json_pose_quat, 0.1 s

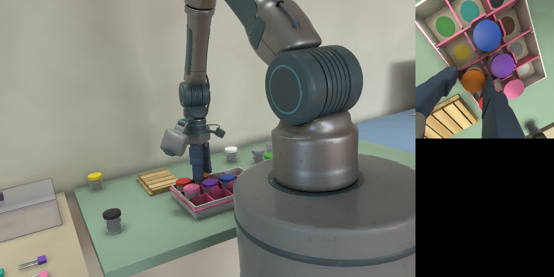R 500 -1 61, -7 9 -99, -63 77 12, 53. Base. Camera -435 483 482, 84 -47 -28, -51 -85 -10
{"arm": {"position": [0.500, -0.001, 0.061], "rotation": [0.019, 0.335, -0.940, -0.056], "gripper": 0.053}, "base": [0.000, 0.000, 0.000]}

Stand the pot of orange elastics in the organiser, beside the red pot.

{"arm": {"position": [0.500, 0.002, 0.072]}}
